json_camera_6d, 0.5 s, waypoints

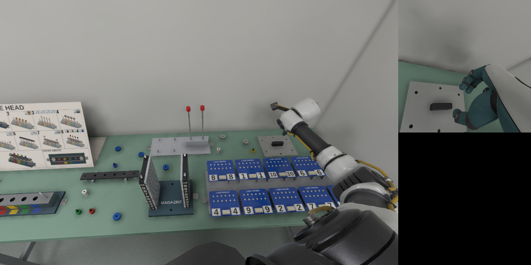R 403 -14 846, 0 70 72, 41 -65 64, 38, tips 15 21 124, 24 74 125, 6 75 125, -10 41 65, -22 39 59. Base. Head -28 45. Camera 713, 0 -70 -71
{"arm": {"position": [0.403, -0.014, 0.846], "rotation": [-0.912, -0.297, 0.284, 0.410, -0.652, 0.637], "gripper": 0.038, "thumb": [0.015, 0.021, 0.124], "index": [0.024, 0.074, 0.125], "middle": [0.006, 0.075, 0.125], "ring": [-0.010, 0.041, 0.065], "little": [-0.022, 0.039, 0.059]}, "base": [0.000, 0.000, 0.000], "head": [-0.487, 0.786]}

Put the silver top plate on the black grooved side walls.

{"arm": {"position": [0.401, 0.026, 0.889], "rotation": [-0.998, 0.045, -0.045, -0.064, -0.717, 0.694], "gripper": 0.041, "thumb": [0.015, 0.019, 0.124], "index": [0.024, 0.076, 0.125], "middle": [0.006, 0.075, 0.125], "ring": [-0.010, 0.040, 0.066], "little": [-0.022, 0.039, 0.060]}, "base": [0.000, 0.000, 0.000], "head": [-0.487, 0.787]}
